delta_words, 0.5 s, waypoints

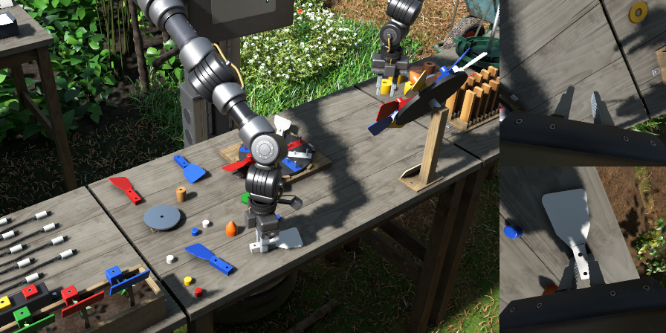R 33 1104 1160, 0 100 0, 31 0 -95, 19. L 439 974 1733, 0 100 0, 98 0 -18, 33. Base. Camera 1119, 0 59 81, 100 0 0

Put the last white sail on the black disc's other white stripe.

R right 3 up 41 away 12 cw 1 close 19 L right 0 B500500500
